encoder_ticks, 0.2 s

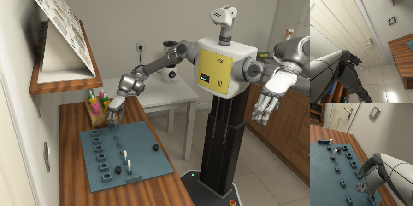R joints 19 52 -29 125 33 -77 42, 578 -296 1037, 0 -2 -100, 99 17 0, 30, tips 15 27 134, 26 74 136, 7 74 136, -11 43 71. L joints 29 93 12 117 91 -93 36, 510 483 1426, 0 0 -100, -100 0 0, 104, tips 9 10 133, 25 -112 135, 7 -113 135, -11 -113 131. Torso joints 879. Base. Camera 1328 794 1901, -60 -63 -49, -73 68 2
2264,2645,1721,3475,2419,1170,2521,30,15,27,134,26,74,136,7,74,136,-11,43,71,2382,3106,2186,3383,3086,988,2454,104,9,10,133,25,-112,135,7,-113,135,-11,-113,131,879,0,0,2048

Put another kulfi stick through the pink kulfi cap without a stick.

2323,2591,1668,3435,2413,1176,2492,30,15,28,134,26,74,136,7,74,135,-11,44,71,2380,3105,2188,3383,3086,987,2454,104,9,10,133,25,-112,135,7,-113,135,-11,-113,131,879,0,0,2048
